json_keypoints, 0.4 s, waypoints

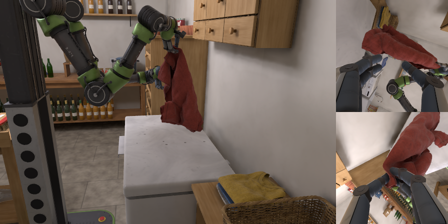R 584 -136 1402, 33 60 -73, -60 -46 -65, 0, tips 0 -8 145, 12 4 147, -12 5 147. L 565 111 1199, 18 -95 -26, 25 -21 95, 40, tips 0 29 146, 12 -28 146, -12 -28 147. Base. Camera 392 -1234 1484, 14 94 -32, 99 -14 1
{"right": {"points": [543.5, -207.6, 1488.9, 589.5, -131.0, 1408.2, 577.5, -140.2, 1395.1], "thumb": [0.0, -8.4, 145.4], "index": [11.5, 3.6, 147.3], "middle": [-11.5, 4.5, 146.6]}, "left": {"points": [543.0, 224.9, 1230.2, 572.6, 104.8, 1227.7, 557.5, 117.3, 1171.0], "thumb": [0.0, 28.9, 145.5], "index": [11.5, -28.3, 146.4], "middle": [-11.5, -28.1, 146.8]}, "base": [0.0, 0.0, 0.000]}

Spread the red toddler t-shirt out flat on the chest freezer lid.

{"right": {"points": [544.1, -208.0, 1489.6, 589.7, -130.7, 1409.2, 577.7, -139.9, 1396.1], "thumb": [0.0, 19.9, 127.6], "index": [11.5, -20.7, 132.9], "middle": [-11.5, -17.1, 134.3]}, "left": {"points": [542.1, 225.1, 1231.4, 572.2, 105.1, 1228.1, 556.8, 117.9, 1171.3], "thumb": [0.0, 28.9, 145.6], "index": [11.5, -28.5, 146.0], "middle": [-11.5, -28.7, 146.5]}, "base": [0.3, 0.4, -0.001]}
